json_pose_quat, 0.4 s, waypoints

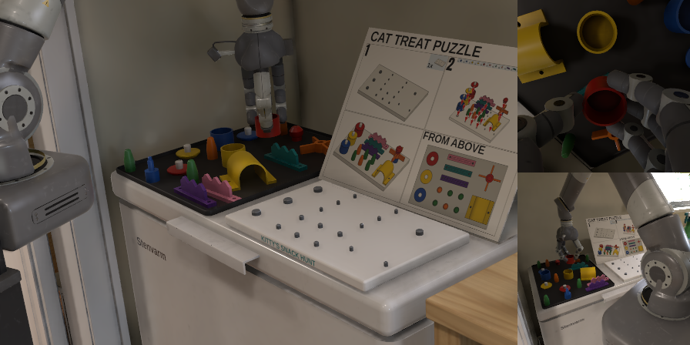R 631 -109 97, 1 0 -100, 85 52 0, 44, tips 0 -33 175, 30 12 177, 0 33 178, -30 14 178. Base. Camera -755 -1031 591, 77 53 -35, 54 -84 -9
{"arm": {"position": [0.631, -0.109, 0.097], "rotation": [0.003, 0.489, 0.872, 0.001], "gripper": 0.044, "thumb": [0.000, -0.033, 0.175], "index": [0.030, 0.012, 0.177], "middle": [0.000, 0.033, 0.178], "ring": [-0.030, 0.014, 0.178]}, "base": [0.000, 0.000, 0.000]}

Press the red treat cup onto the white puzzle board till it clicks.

{"arm": {"position": [0.573, -0.184, 0.098], "rotation": [0.002, 0.489, 0.872, 0.000], "gripper": 0.029, "thumb": [0.000, -0.009, 0.167], "index": [0.030, 0.003, 0.174], "middle": [0.000, 0.017, 0.174], "ring": [-0.030, 0.001, 0.173]}, "base": [0.000, 0.000, 0.001]}
